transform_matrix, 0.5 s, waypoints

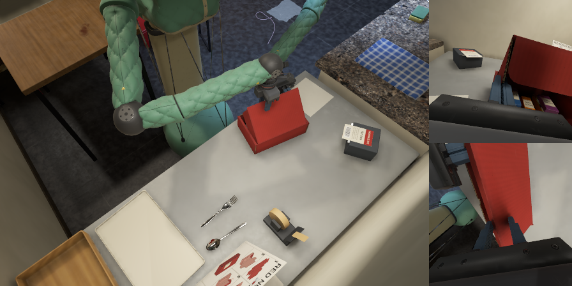R 657 21 182, 0 0 -100, 99 -15 0, 34. L 671 173 109, 99 -13 -7, -13 -99 2, 2. Base. Camera 1205 -504 1151, -45 23 -86, 54 84 -5
right matrix: 0.150 0.989 0.004 0.657 0.989 -0.150 -0.001 0.021 0.000 0.005 -1.000 0.182; gripper: 0.034
left matrix: 0.074 -0.126 0.989 0.671 0.008 -0.992 -0.127 0.173 0.997 0.017 -0.072 0.109; gripper: 0.002
base: 0.000 0.000 0.000

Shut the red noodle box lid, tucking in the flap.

right matrix: 0.150 0.989 0.006 0.656 0.989 -0.150 0.004 0.020 0.005 0.005 -1.000 0.178; gripper: 0.032
left matrix: 0.081 -0.126 0.989 0.671 0.010 -0.992 -0.127 0.173 0.997 0.020 -0.079 0.110; gripper: 0.020
